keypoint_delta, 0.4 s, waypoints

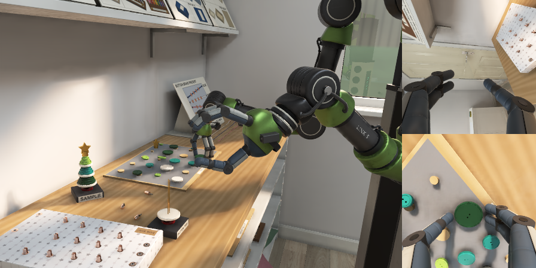R 16 440 1283, 0 100 0, 59 0 -81, 57, tips 0 -37 145, 12 37 147, -12 36 147. L 6 173 570, -96 13 -26, 13 99 3, 53, tips 0 35 145, 12 -35 146, -12 -35 146. Base. Camera 1265, 1 26 96, 100 -4 0

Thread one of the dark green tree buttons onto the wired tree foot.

R500500500508501489492500511t500505500i500491500m500495500 L500500500501505500500496500t500500500i500500500m500500500 B500500500
